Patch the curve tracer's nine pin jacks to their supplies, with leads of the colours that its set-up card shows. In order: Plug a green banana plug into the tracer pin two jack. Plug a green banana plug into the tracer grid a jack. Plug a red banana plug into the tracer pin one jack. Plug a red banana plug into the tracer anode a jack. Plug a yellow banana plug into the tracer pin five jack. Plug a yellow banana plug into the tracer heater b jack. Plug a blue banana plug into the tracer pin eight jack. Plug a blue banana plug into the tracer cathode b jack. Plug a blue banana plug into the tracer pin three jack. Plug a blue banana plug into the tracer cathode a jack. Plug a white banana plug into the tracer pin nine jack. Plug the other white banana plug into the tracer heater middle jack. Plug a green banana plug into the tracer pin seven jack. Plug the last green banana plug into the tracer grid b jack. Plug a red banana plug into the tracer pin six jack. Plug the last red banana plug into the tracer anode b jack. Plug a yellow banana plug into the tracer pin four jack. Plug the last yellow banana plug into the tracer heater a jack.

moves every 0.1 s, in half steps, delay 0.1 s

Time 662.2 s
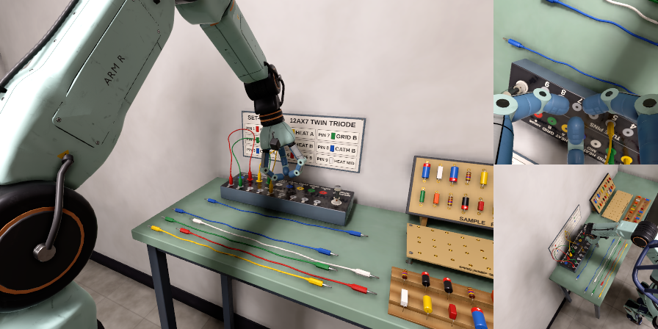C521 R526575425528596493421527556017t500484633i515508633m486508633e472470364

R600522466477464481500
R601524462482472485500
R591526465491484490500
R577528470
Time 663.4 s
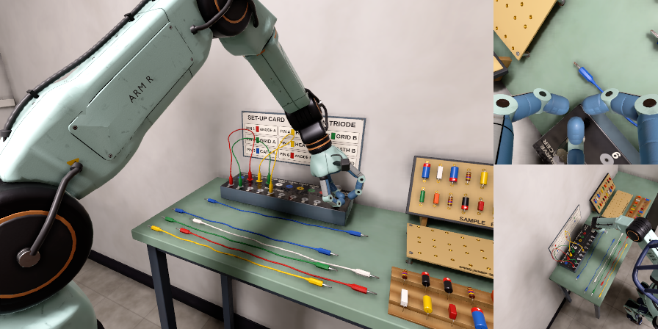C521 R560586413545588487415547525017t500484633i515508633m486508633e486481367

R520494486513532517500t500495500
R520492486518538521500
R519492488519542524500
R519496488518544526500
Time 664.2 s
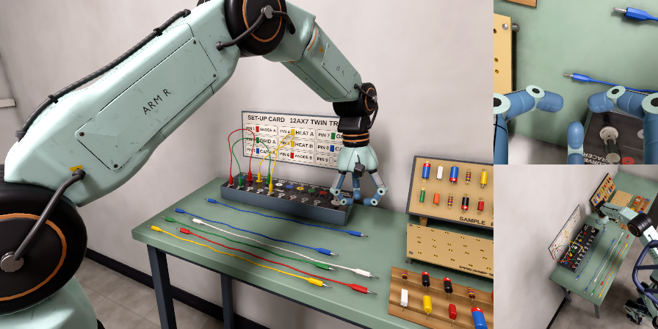C521 R566586408509599494434510575030t500477633i519511633m480511633e498489362

R500560500509518510500
R500570500
R501568498
R501560498
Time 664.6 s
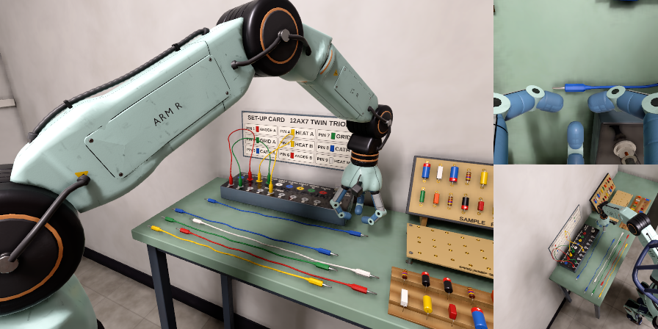C521 R566599408500600500446500584030t500477633i519511633m480511633e504496362

R500546500
R500530500
R500516500
hold
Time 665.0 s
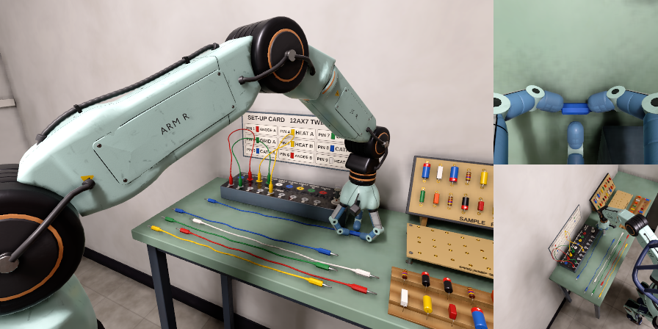C521 R566609408500600500446500584030t500477633i519511633m480511633e506502364

hold
Rt500502500i499500500m501500500
Rt500506500i496498500m504498500
R498500499
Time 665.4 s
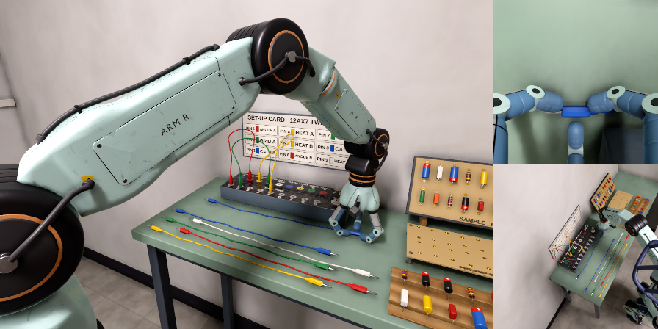C521 R566609408500600500446500584029t500478632i519511632m480511632e506502364

Ri496498500m504498500
Rt500503500i496498500m504498500
R498492495500498500500t500503500i496498500m504498500
R494486487500496500500t500504500i498499500m500500501
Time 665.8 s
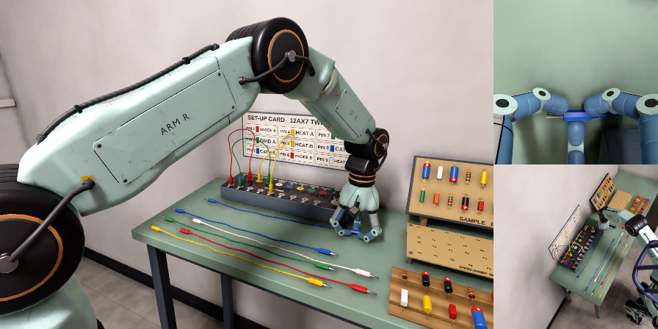C521 R566609408500600500446500584018t500484632i515509632m485509632e506501364

R487490476500492500500t500501499i497498498m503498498
R482498468500490500500t500503496i492495494m509495493
R486506474499492502500t500506494i488493490m514492489
R492508487499494502500t500507495
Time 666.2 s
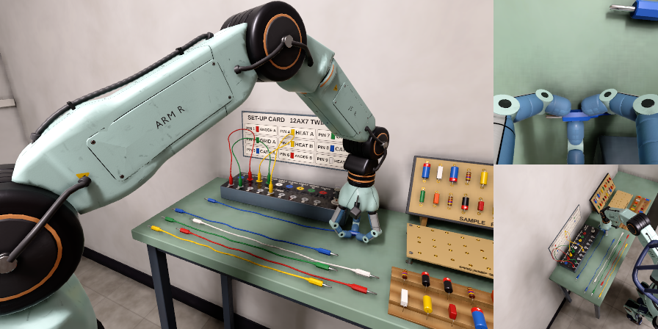C521 R563608403500600500441500581014t500486632i513507632m486508632e504496362

R496508494t500507497i490497495m514493491
Ri491501497
R500500500i491502497m513491491
hold
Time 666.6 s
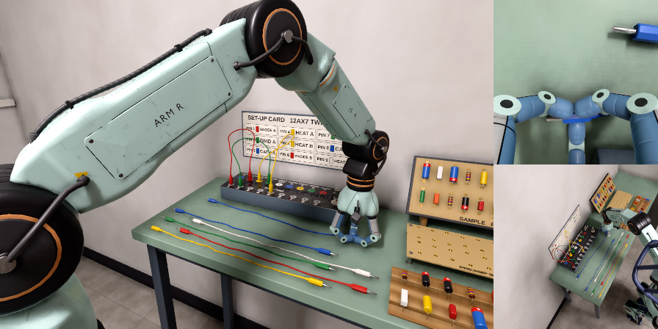C521 R562609401500600500439500579009t500489630i510501629m487509631e505496361

Rt500504497i493502497m510492493
Rt500501499i498501499m504497498
Rt500499500i501500500m500501500
Rt500497500i503502500m498502500
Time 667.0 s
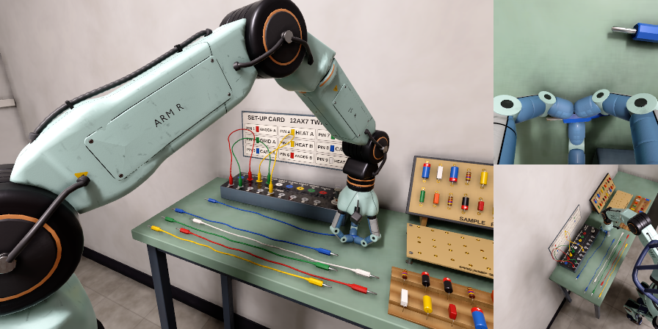C521 R562609401500600500439500579010t500488631i510502630m486509632e505496361

Rt500495500i504503500m496502499
Rt500492501i507507501m495502499
Ri506506502m496501500
Rt500497501i504505502m499499501
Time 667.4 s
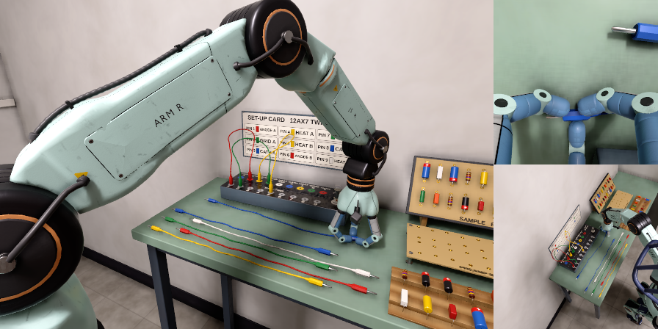C521 R562609401500600500439500579022t500481631i515506630m482511631e505496361

R500498500t500499501i501503502
R500490500
R500482500
R500474500
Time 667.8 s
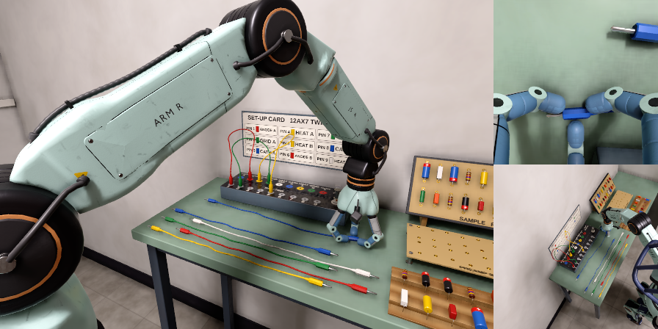C521 R562608401500600500439500579026t500479632i518510632m482510632e504495361

R500466500499496497500
R502464501491484488500
R499464502484472479500
R496468505482466474500
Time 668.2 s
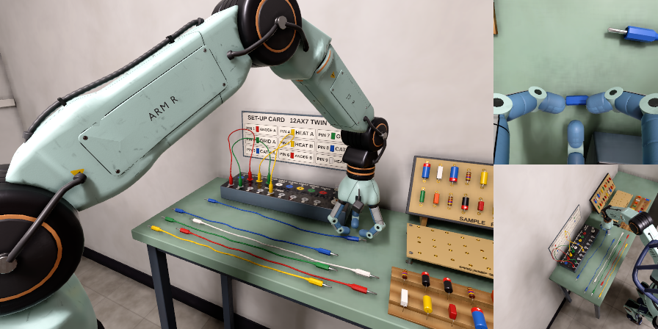C521 R563601401504600497435504576026t500479632i518510632m482510632e501491360

R494474506482464474500
R487486508479464475500
R481498510479464475500
R479506511483468477500
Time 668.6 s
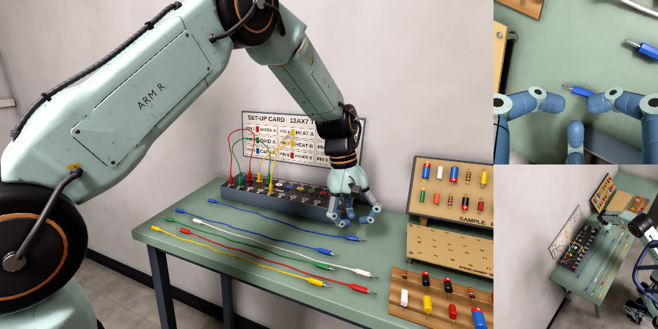C521 R562596402524596487421527554025t500479632i518510632m482510632e494485363

R480508510486472480500
R482508508488478485500
R487506508493486491500
R492504504496494494500
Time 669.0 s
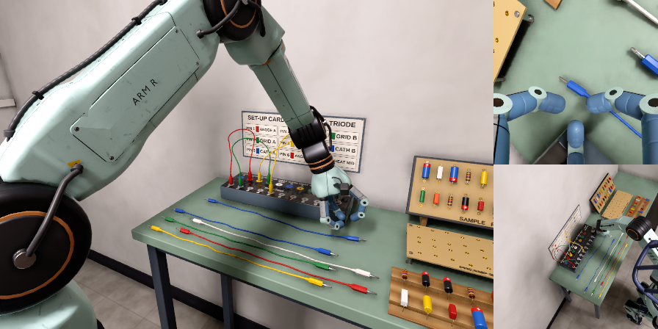C521 R558597404542590484417544533025t500479632i518510632m482510632e488483366

R497500501499498497500
hold
hold
R505504498500486500500t500504500i496498500m504498500
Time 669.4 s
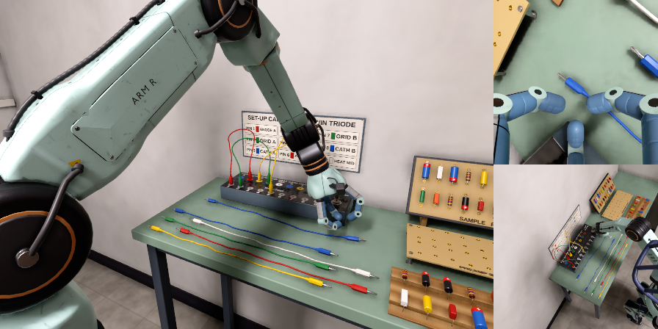C521 R557597405544588484417547530025t500479632i518510632m482510632e487483367

R512510496500472500500t500503499i497498498m503498498
R515518495500470500500t500503500i497498500m503498500
R513526494500472500500t500502499i496498498m504498498
R508536496500482500500t500501501i499500501m501500501
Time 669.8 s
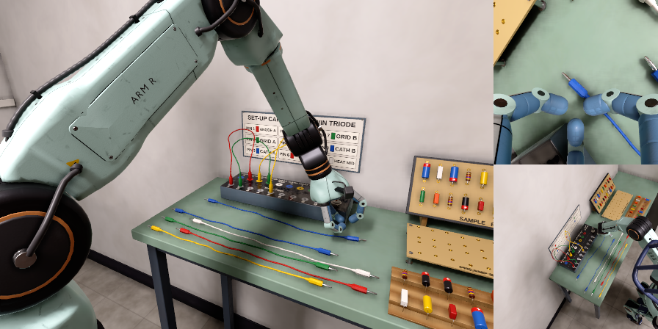C521 R559600404546588491413547516019t500483632i515509632m485509631e488482365

R503542499t500503499i496498498m504498498
R500536500t500499501i501500501m499501501
R500524500t500500501m499500501
R500512500t500499501
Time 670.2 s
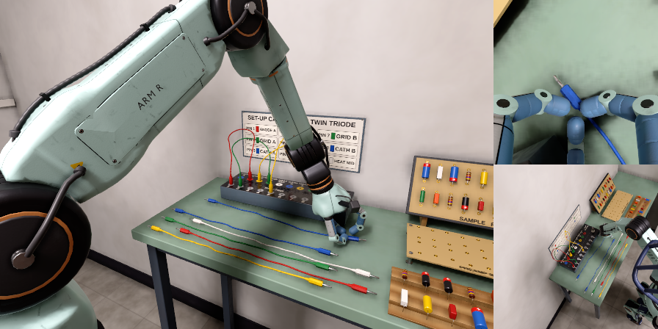C521 R560607404547588495412547509013t500485632i512507631m488507631e491486367

hold
hold
Rt500500502m499501501
Rt500504502i496498501m504498501
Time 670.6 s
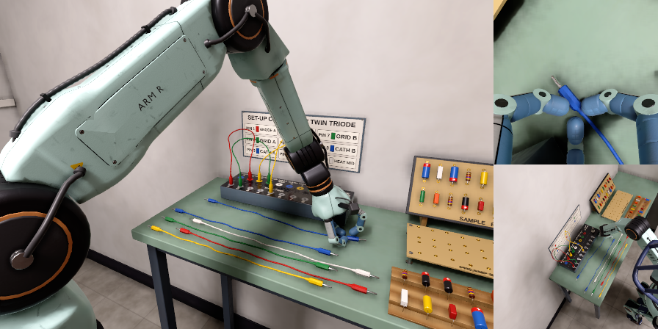C521 R560608404547588495412547509016t500484631i513507632m487507632e492486367

hold
Rt500504501i496498500m504498500
Ri499500499m505498499
Rt500504500m505498500
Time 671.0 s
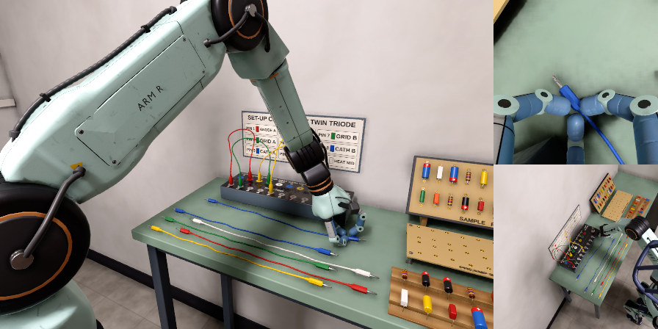C521 R560608404547588495413548509011t500485632i512507634m490506633e491486367

Rm504498500
Rm499500500
Rm499500499
Rt500504500
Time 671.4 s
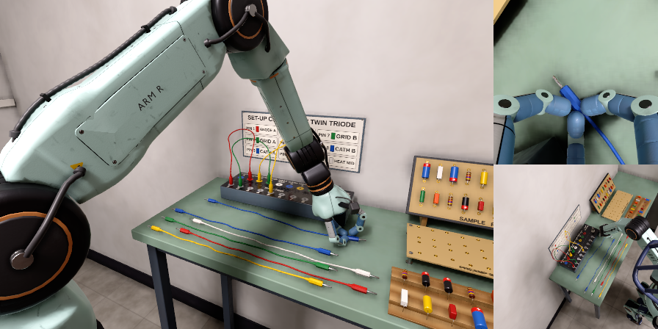C521 R560608404547588495413548509009t500486632i512508633m493504633e491486367

Rt500502500
Rt500503499i494496496m505497497
Rt500506496i490493492m510495493
Rt500510494i486491489m513493489
Rt500508496
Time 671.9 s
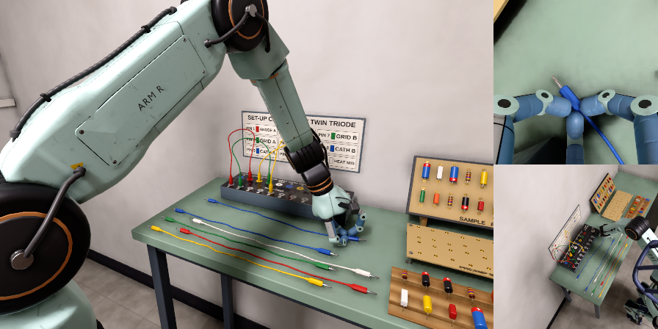C521 R560608404547588495413548509007t500487630i512506633m493503632e491486367

Rt500505499m513494490
Ri487496491
R501500498
R499494496t500505499
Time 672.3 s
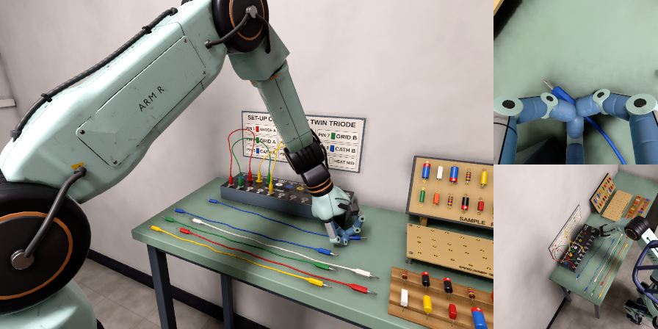C521 R560609404547588495412547509001t500491628i510502632m494503632e492487367

R496486492
R495476490t500505498i486495490m514493489
R496468492t500505497
R497466497
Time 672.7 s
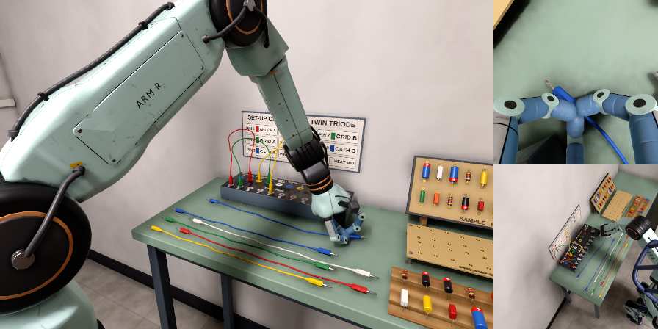C521 R559606403547588495412547509001t500492629i510502632m494503632e490484366

R498474499t500506497
R500486500
Ri486495489
Ri485495489m515492489
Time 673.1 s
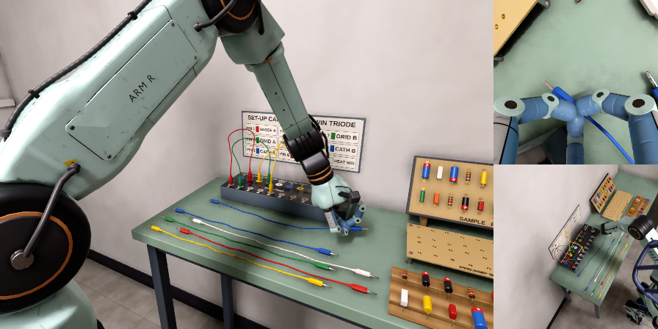C521 R559600402547588495412547509000t500492629i510502633m494503632e489481364

hold
Rm515492488
Rt500507496
hold
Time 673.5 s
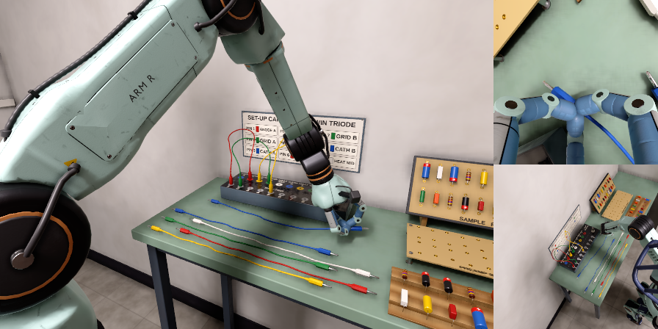C521 R559600402547588495412547509000t500492630i510502633m494503633e489481364

hold
hold
hold
Ri484495488
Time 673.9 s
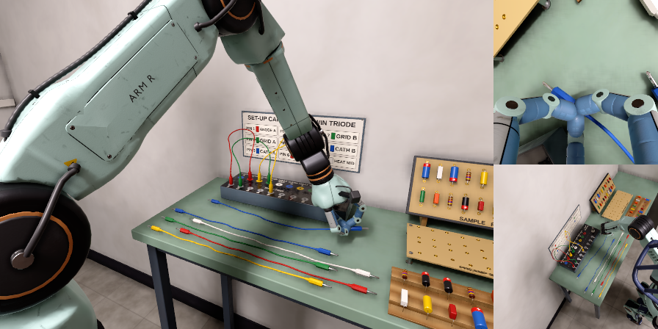C521 R559600402547588495412547509000t500493630i510502633m494503633e489481364

hold
hold
R496480505504502506500
R493460508510508514500
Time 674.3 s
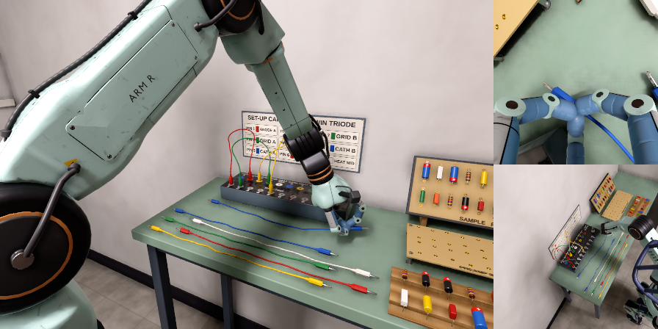C521 R559600402547588495412547509000t500493630i510502633m494503633e489481364

R487450512516516525500
R486446516522522533500
R484448520527524537500
R484454520528524540500
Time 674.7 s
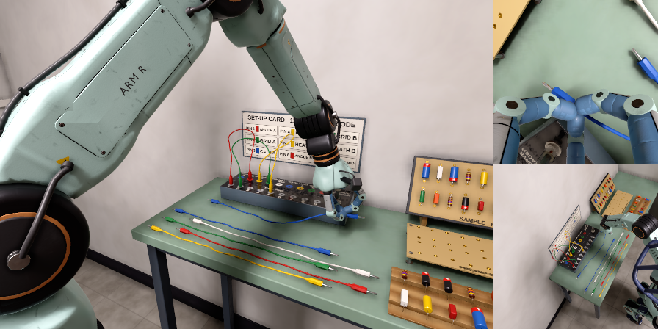C521 R556589406528596503407526526000t500493630i510502633m494503633e487475357

R486460521528524540500
R487466519528524540500
R488472515526524539500
R489474513527524542500
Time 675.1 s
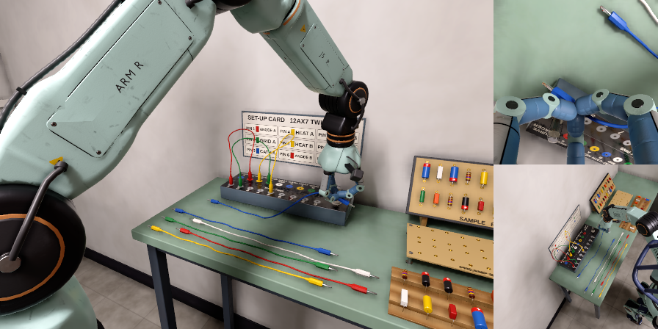C521 R552581410504598518410496543000t500493630i510502633m494503633e490474354

R490478511528524540500
R490480511526526539500
R490482509526526539500
R490486509526524539500
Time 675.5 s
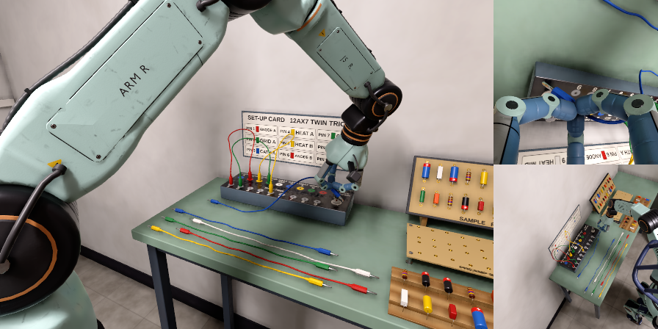C521 R549576413481590538425461554000t500493630i510502633m494503633e495477350

R490488509526524539500
R490490511528524540500
R489490513529524538500
R488492517527524537500
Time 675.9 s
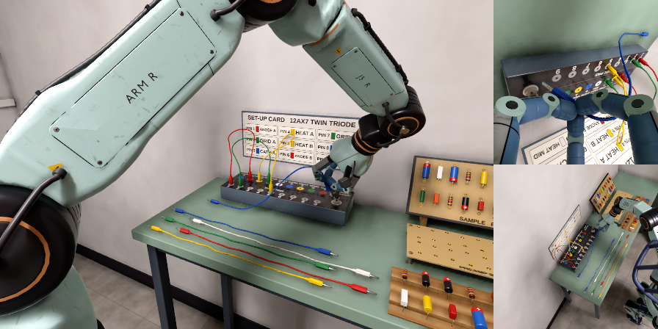C521 R546572416465573559452432555000t500493630i510502633m494503633e501480347

R483494530524522534500
R475500544521518531500
R470510559512510519500
R473520563504504506500
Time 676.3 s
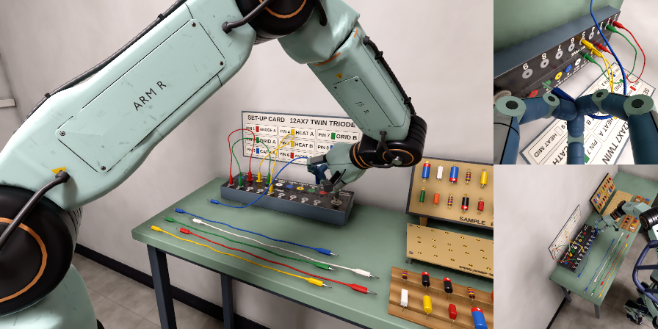C521 R541571424460549577482413546000t500493630i510502633m494503633e504485349

R482530544
R493532519
R499520504
hold
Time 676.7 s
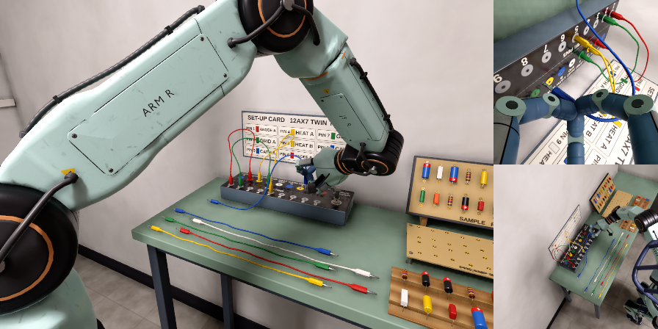C521 R538577432460548578484413546000t500493630i510502633m494503633e505489353

hold
R500500500
hold
hold
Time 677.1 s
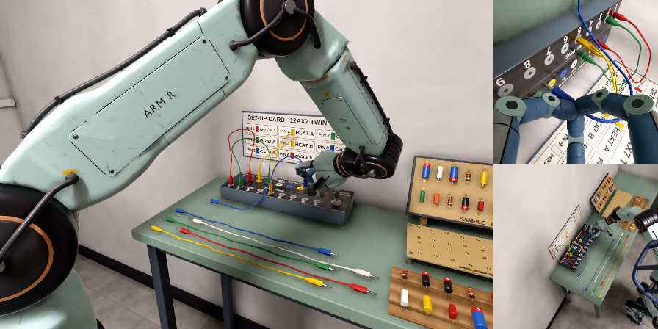C521 R538577432460548578484413546000t500493630i510502633m494503633e505489353

hold
hold
hold
hold
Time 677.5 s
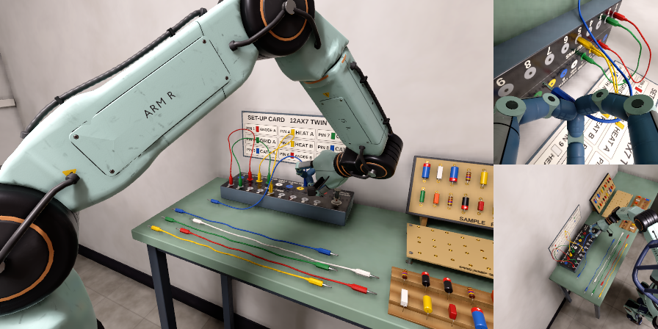C521 R538577432460548578483413546000t500493630i510502633m494503633e505489353

R502512501499502502500
R501522503496504505500
R503526503496504505500
R502524505497502503500
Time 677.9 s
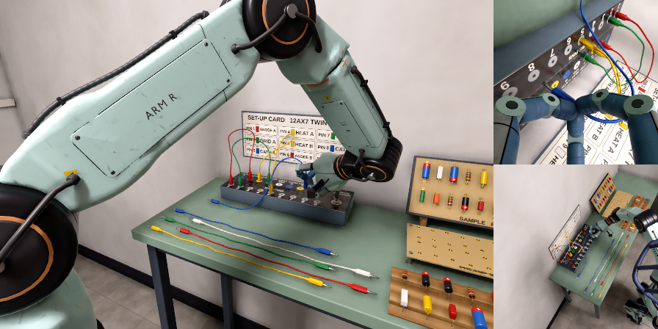C521 R538579433461548578486413547000t500493630i510502633m494503633e506490354

R501518509
R500512511
R500510511
R502506511
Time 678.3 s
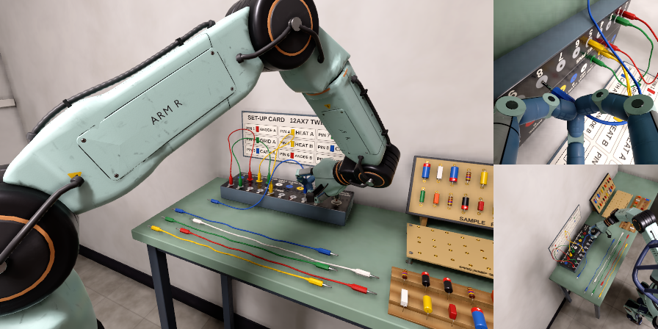C521 R538583434460549578487413548000t500493630i510502633m494503633e507493355

R503506510
R502506507
R501506503
R500506500
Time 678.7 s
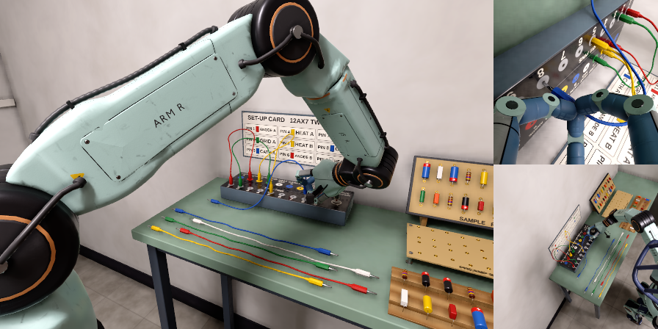C521 R539585437460549578487413548000t500493630i510502633m494503633e508495356

R499506497
R499506497
hold
hold
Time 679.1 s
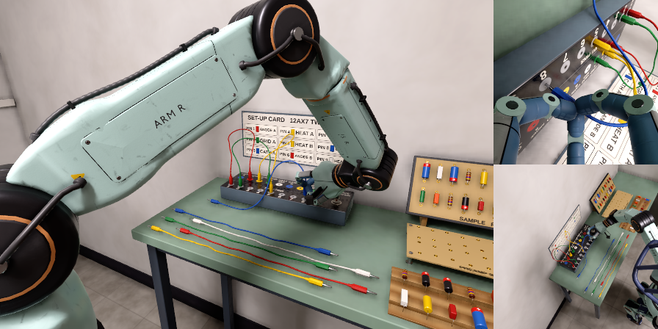C521 R538586436461549578487413548000t500493630i510502633m494503633e508496356

hold
R500500500482498491500t500511492i479491481m520488481
R498500499464496481500t500512491i477490479m522487478
R497498501460494475500i477490478
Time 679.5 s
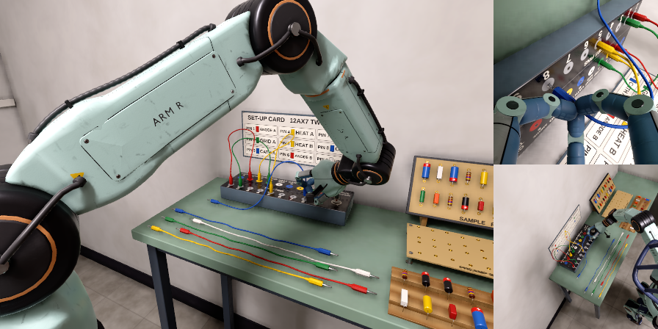C521 R539586436462557573483418555000t500493630i510502634m494504633e507494356

R500500500460494475500t500512490
R502500501458494474500m523486477
R499500502458494474500
R499502502458494474500m523486478
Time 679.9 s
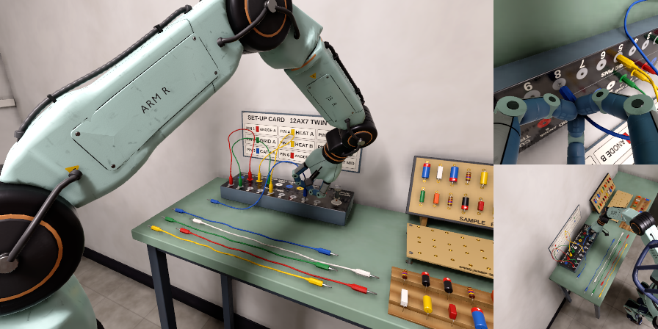C521 R539586435475585547465447577000t500493630i510502633m494504633e497486361

R499504502462496476500
R499510502476498485500t500513490
R499516502
R499520502
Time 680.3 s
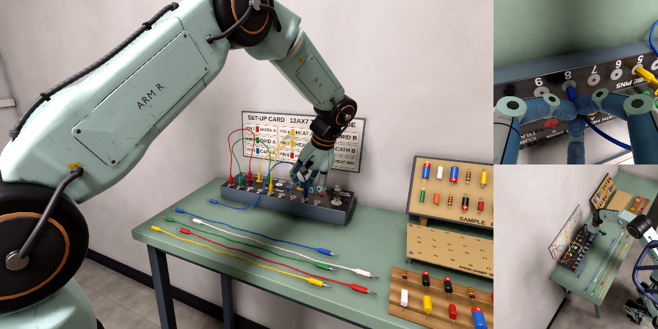C521 R539587436485594531458466584000t500493631i510502633m495504633e493485364

R497526501i476490478
R497530501
R498532499
R498526499
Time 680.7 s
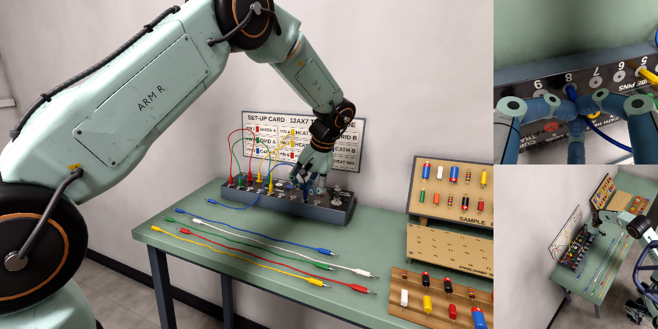C521 R539589436485594531458466584000t500494630i510502633m495504633e494486365

hold
R498524499
hold
hold
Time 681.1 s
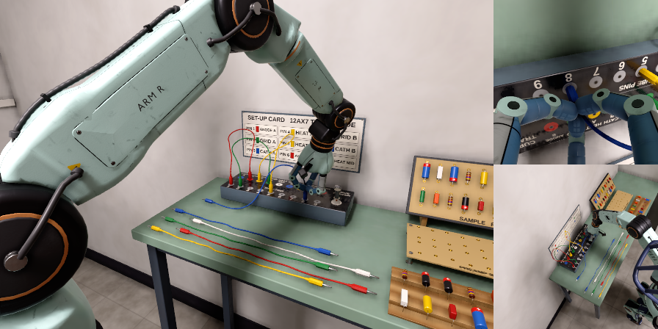C521 R539589436485594531458466584000t500494630i510502633m495504633e494486365

hold
hold
hold
hold
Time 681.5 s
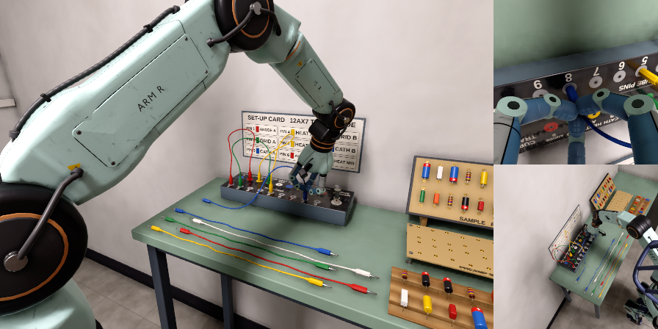C521 R539589436485594531458466584000t500494630i510502633m495504633e494486365

hold
hold
hold
R500512500
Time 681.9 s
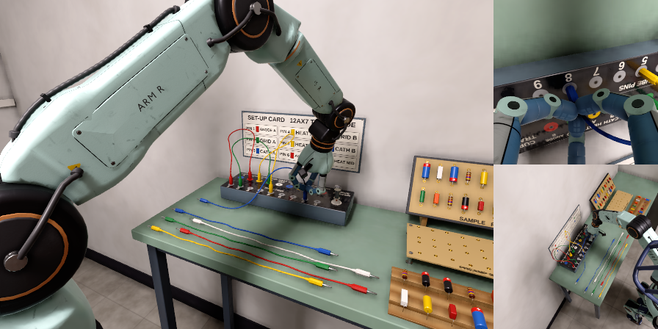C521 R539589436485594531458466584000t500494630i510502633m495504633e494486365

R501500498t500507494i482493485m516489485
R501494498t500498499i494500494m503497495
R501488496t500491502i503505499m493504499
R503470492t500491502i505506499m491505499
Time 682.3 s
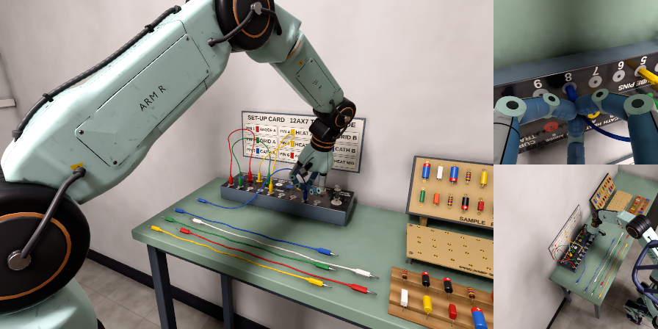C521 R539588436485594530458466584003t500490631i510503632m493504632e493486364

R500452489i505507500m491506500
R479438493499502502500i503504500m495503500
R456434499498506506500i501501500m499501500
R429454515497510509500
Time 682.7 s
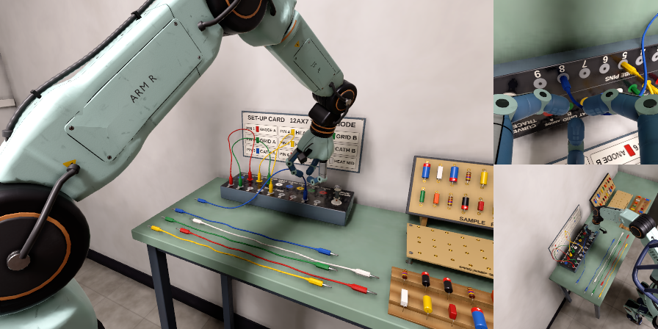C521 R535575434484594530460466585018t500484633i514509632m485509632e488478361

R409484527495516515500m501499501
R400502534493522519500
R402506537491526518500
R402508535491526520500
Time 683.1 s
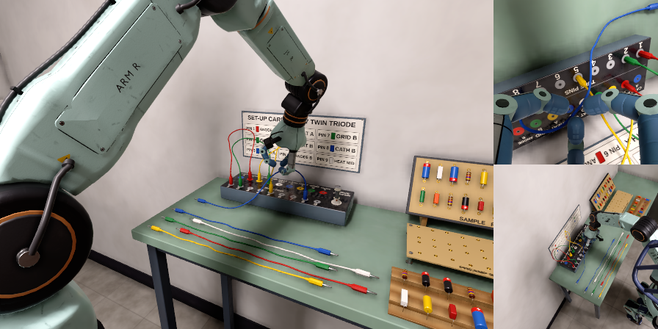C521 R514573441478593529479467592017t500484633i514508632m486508633e480474363

R402508535493526521500
R402508535493528521500
R402508535493528521500
R405510534493524521500
